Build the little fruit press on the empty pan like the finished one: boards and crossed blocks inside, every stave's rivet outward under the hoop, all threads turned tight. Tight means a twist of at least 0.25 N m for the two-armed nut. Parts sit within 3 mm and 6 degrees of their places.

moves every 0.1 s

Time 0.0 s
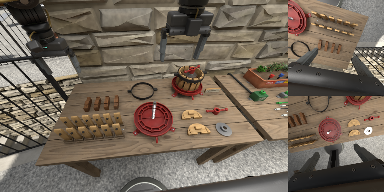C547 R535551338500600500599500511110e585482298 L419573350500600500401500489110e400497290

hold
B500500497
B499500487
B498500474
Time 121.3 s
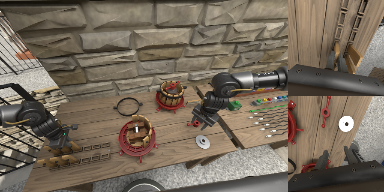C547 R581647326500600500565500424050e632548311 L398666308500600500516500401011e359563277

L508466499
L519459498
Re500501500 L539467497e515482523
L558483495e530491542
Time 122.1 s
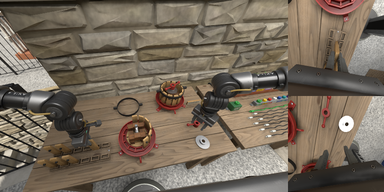C547 R581648326500600500565500424050e632549311 L436652304499600500516500401011e379556300

L570496493e570499545
L570496493e573500539
L570495494e576496532
L571496493e583488526
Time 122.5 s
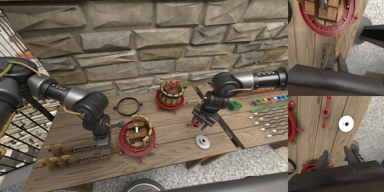C547 R581647326500600500565500424050e632548311 L464650301499600500517500401011e408555317

L570496493e582489518
L568496494e575495510
L561498494e563501504
L551498495
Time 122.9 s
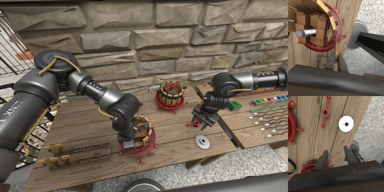C547 R581648326499600500565500424050e632548311 L490649299499600500517500401011e438553322

L535499496
L521499498
L509499499
L503499500
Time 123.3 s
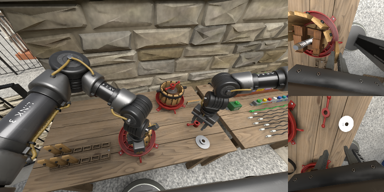C547 R581648326500600500565500424050e632548311 L498649298500600500517500401011e449553321

hold
hold
hold
L498501509
L497502518500499500500
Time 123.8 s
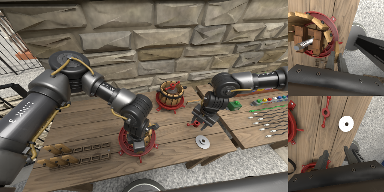C547 R581648326499600500565500424050e632548311 L498649298500600500516500401011e448553321

L497503519
L498505513
L499509506
L500512502
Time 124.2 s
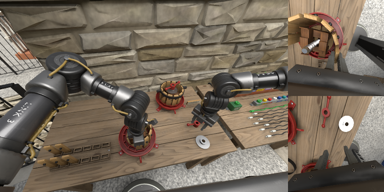C547 R581647326500600500565500424050e632548311 L497650305500600500517500402011e446554321

L500513500
L500514500
L500514500
L499513500
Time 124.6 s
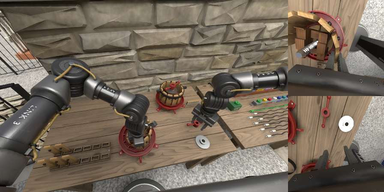C547 R581647326499600500565500424050e632548311 L497656305500600500517500402011e446559322

L500508500
L500503500
hold
hold
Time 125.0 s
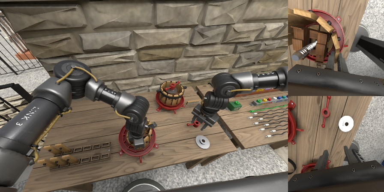C547 R581647326500600500565500424050e632548311 L497658305500600500517500402011e446561322

hold
L500500500
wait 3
L500500500500500500513
hold
hold
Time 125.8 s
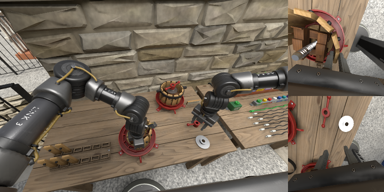C547 R581647326500600500565500424050e632548311 L497658305500600500517500402018e446561322

hold
L500497500
L500489500
L497480500500498500509
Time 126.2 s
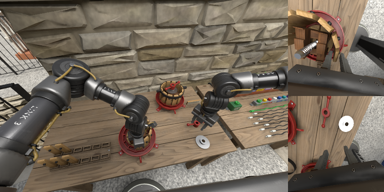C547 R581647326500600500565500424050e632548311 L497656305500600500518500402031e446559322

L490472498500491500500
L479473496500480500500
L464486494500467500500
L452500493500457500500
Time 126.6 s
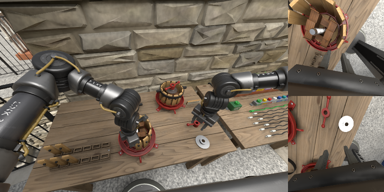C547 R581648326499600500565500424050e632548311 L486648304500600500549500413033e437553322

L447507492500452500500
L447507492500451500500e450506492
L447506491500450500500e449504490
L448506491500450500500e448503487
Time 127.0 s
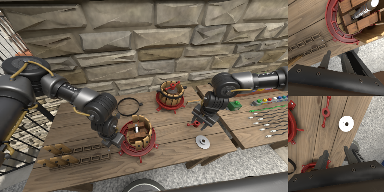C547 R581648326499600500565500424050e632549311 L466650300500600500593500463033e417556319

L448506491500450500500
L448507492500452500500
L447507492500451501500
L447507491500451501500
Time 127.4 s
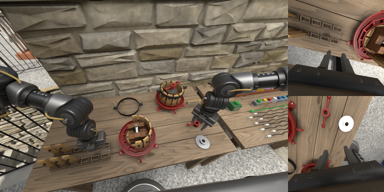C547 R581647326499600500565500424050e632548311 L445653297500600500596500530033e394558311

L448506491500451500500
L448506491500451500500e446499459
L448506492500451500500
L448506492500452500500
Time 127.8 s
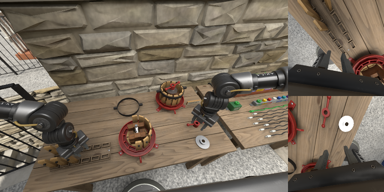C547 R581648326499600500565500424050e632549311 L424656294500600500555500583033e372559295

L448506492500452500500
L452505493500455500500
L459505494500461501500
L468504494500470501500
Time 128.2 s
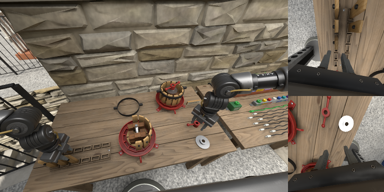C547 R581648326500600500565500424050e633549311 L406658291500600500499500600033e357559274

L478503496500480500500
L487501498500488500500
hold
hold
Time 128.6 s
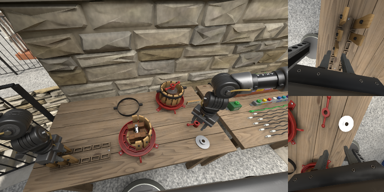C547 R581648326500600500565500424050e632549311 L401659290500600500484500599033e353560267

L500500501500500500500
hold
hold
L501505500
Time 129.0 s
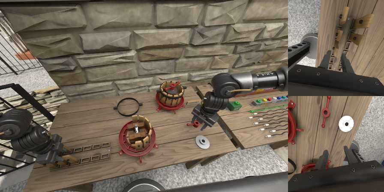C547 R581648326500600500565500424050e632549311 L400659291500600500484500599033e353560267

L501511500e502503505
L501517500
L501521501500499500500
L501520500
